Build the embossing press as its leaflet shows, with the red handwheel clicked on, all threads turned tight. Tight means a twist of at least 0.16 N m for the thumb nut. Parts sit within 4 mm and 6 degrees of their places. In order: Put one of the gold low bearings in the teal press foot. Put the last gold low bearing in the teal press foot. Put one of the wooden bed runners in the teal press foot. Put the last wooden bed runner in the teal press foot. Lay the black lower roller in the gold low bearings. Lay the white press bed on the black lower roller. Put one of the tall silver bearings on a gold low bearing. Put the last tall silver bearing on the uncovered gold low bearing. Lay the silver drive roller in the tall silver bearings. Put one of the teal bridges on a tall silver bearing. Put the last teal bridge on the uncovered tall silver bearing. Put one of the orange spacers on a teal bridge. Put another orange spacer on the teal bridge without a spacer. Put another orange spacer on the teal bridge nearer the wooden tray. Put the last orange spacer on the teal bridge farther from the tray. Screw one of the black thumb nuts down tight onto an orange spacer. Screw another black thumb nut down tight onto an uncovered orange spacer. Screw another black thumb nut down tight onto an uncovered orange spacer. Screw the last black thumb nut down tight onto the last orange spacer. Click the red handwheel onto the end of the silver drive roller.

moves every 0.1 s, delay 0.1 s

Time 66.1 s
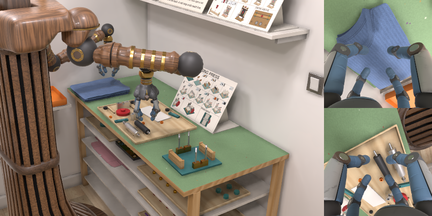C523 R481729750500600499420501560062t500459679i541500678m500541678r459499679e529630663 L415724907500600500563500422070t500545679i545500679m500455679r455500679e335690851

R489523521501478500500e497521526
R495520507501491500500e496523509
R499512499
R501503498501500500500
hold
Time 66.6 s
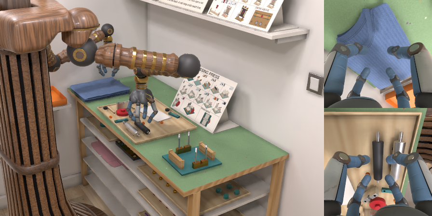C523 R475740761500600499403501525062t500459679i541500678m500541678r459499679e528638678 L415724907500600500563500422070t500545679i545500679m500455679r455500679e335691851

hold
R499507499
R499515498
R499518498
R499519498
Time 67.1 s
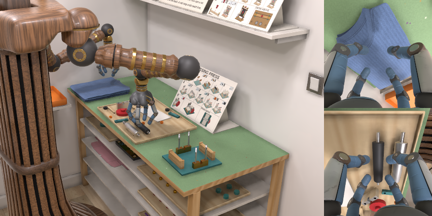C523 R475744761500600500403500526062t500459679i541500678m500541678r459499679e528641678 L415724907500600500563500422070t500545679i545500679m500455679r455500679e335691851

R500516499
R500511498
R500506498
Ri501501501
Rm501502501
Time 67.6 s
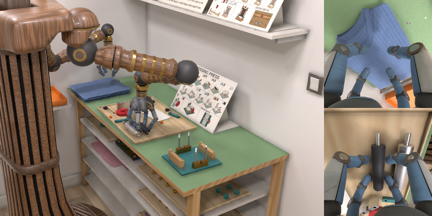C523 R475751761500600500403500526061t500459679i539499678m499539678r459499679e527645678 L415724907500600500563500422070t500545679i545500679m500455679r455500679e335691851

hold
Rt500503500i499502501m502500501r503501500
Rt500505500i496501501m501497501r506501500
Ri496501500m501496500
Rt500505500i495501500m502496500r506500500
